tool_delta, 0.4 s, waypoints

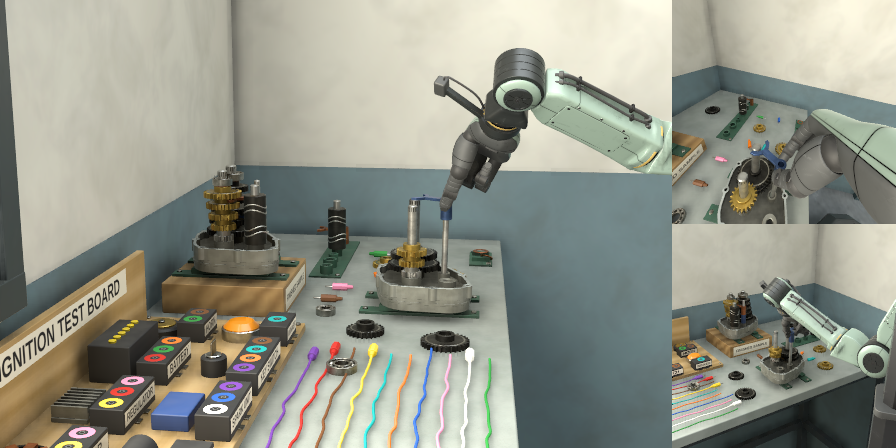R 181 275 1504, -40 91 13, 27 -3 96, 3, tips 20 42 148, 21 73 150, 8 54 76, -14 52 67. Base. Camera 457, 0 21 98, 100 0 0

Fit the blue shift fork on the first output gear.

R491499521500500500498t502514496i502487495m500500500r500500500
